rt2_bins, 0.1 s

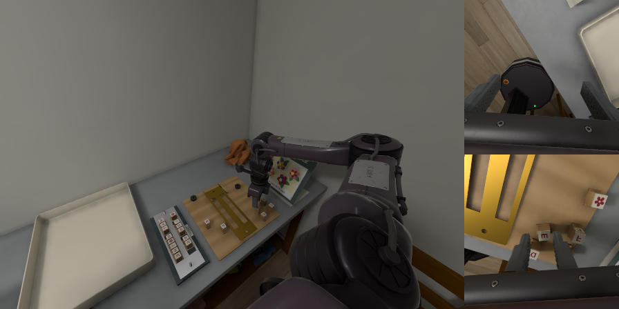R 359 -506 77, 0 0 -100, 25 -97 0, 30. L 443 266 292, 0 0 -100, 67 -75 0, 110. Base. Camera 112 -68 668, 54 -61 -58, -75 -66 0

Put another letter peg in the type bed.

0 128 127 127 128 126 129 186 128 128 128 128 128 128 0 128 128 128
